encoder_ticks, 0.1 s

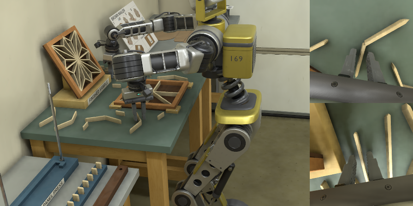R joints 77 33 -79 75 -105 86 42, 558 -199 22, 10 0 -99, -2 -100 0, 22. L joints 110 58 -126 139 -97 70 20, 287 206 23, 0 0 -100, 85 52 0, 22. Torso joints 372. Base. Camera -248 1648 815, 28 -86 -43, -96 -28 -6
2924,2429,1145,2899,850,3025,2521,22,3301,2708,614,3627,943,2843,2278,22,372,0,0,2048

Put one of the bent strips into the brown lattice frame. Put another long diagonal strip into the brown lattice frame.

2918,2427,1143,2893,846,3017,2518,22,3263,2713,638,3621,924,2853,2278,22,373,0,0,2048
